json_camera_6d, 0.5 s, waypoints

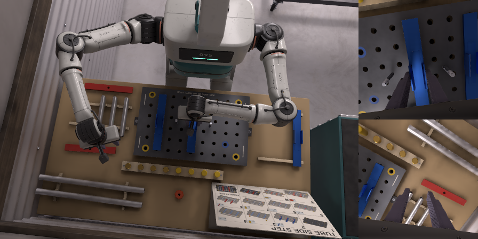R -269 95 1105, 1 24 97, -97 25 -5, 43. L 61 14 1238, 1 24 97, -100 -9 3, 36. Base. Camera 2110, -1 -24 -97
{"right": {"position": [-0.269, 0.095, 1.105], "rotation": [0.258, 0.937, -0.235, -0.966, 0.252, -0.054], "gripper": 0.043}, "left": {"position": [0.061, 0.014, 1.238], "rotation": [-0.096, 0.966, -0.238, -0.995, -0.092, 0.029], "gripper": 0.036}, "base": [0.000, 0.000, 0.000]}

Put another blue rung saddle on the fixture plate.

{"right": {"position": [-0.269, 0.095, 1.105], "rotation": [0.258, 0.937, -0.234, -0.966, 0.252, -0.053], "gripper": 0.043}, "left": {"position": [0.062, 0.021, 1.267], "rotation": [-0.097, 0.967, -0.238, -0.995, -0.093, 0.030], "gripper": 0.026}, "base": [0.000, 0.000, 0.000]}
